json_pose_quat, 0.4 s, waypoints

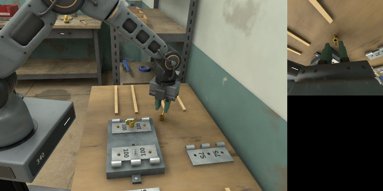R 524 198 915, 0 0 -100, 95 -31 0, 22. Base. Camera 506 -398 1319, -8 85 -52, 99 11 3
{"arm": {"position": [0.524, 0.198, 0.915], "rotation": [0.002, -0.808, -0.589, 0.000], "gripper": 0.022}, "base": [0.000, 0.000, 0.000]}

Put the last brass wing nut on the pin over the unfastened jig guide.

{"arm": {"position": [0.524, 0.198, 0.886], "rotation": [0.001, -0.808, -0.590, -0.004]}}
